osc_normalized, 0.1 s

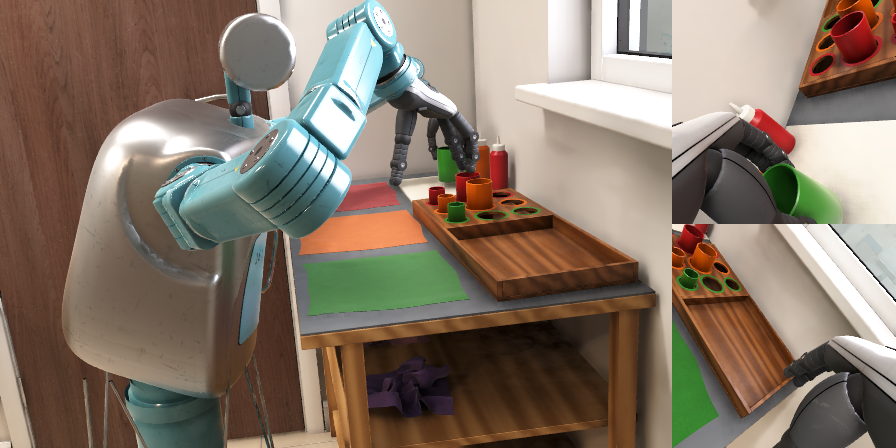R 480 -180 218, 0 0 -100, 87 50 0, 96, tips 15 -12 123, 21 106 124, 4 106 125. L 578 567 86, 0 0 -100, -83 56 0, 44, tips 15 -14 124, 21 -72 125, 4 -74 125. Base. Camera 405 -1194 442, -6 96 -28, 100 4 -9

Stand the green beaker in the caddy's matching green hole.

[0.000, 0.000, 0.000, 0.000, 0.000, 0.000, -1.00, 0.000, 0.000, 0.000, 0.000, 0.000, 0.000, 0.000, 0.000, 0.000, -0.011, -0.014, 0.092, 0.000, 0.000, 0.000, 0.39, 0.000, 0.000, 0.000, 0.000, 0.000, 0.000, 0.000, 0.000, 0.000, 0.000, 0.000, 0.000]
